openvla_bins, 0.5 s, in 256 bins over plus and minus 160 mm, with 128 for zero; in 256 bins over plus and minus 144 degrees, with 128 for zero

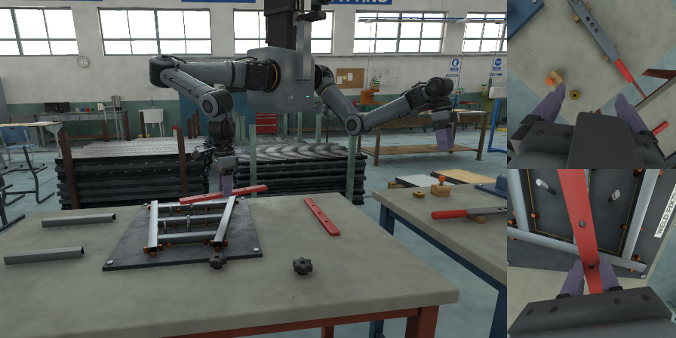R -93 74 976, 3 97 25, -42 -22 88, 30. L 681 -81 1045, 15 99 4, -68 13 -72, 94. Base. Camera 409, -2 -97 -25

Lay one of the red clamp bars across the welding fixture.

42 133 138 128 141 132 1 128 128 128 128 128 128 255 128 128 128
